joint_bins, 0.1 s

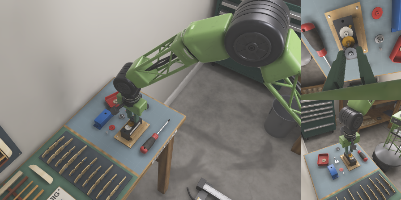R joints 2 44 94 0 42 -79, 911 -27 937, 0 0 -100, 97 -23 0, 24. Torso joints 641. Base. Camera 599 541 1886, 24 -57 -79, -93 -37 -1

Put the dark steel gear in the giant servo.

128 128 128 128 127 128 1 128 128 128 128
